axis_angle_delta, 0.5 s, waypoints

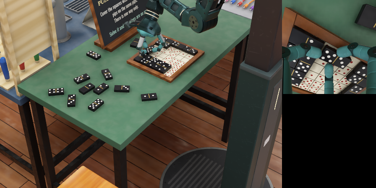R 424 -25 22, 0 5 -100, 1 -100 -5, 33, tips 0 -24 136, 22 13 137, -22 13 137. Base. Camera -582 1295 1168, 48 -60 -64, -79 -62 0

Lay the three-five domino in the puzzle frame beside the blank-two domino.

position: 0.2 0.2 -0.3; gripper: 1.7; thumb: 0.0 0.0 0.0; index: -0.4 -0.2 -0.2; middle: 0.4 -0.2 -0.2
base: 0.0 0.0 0.0
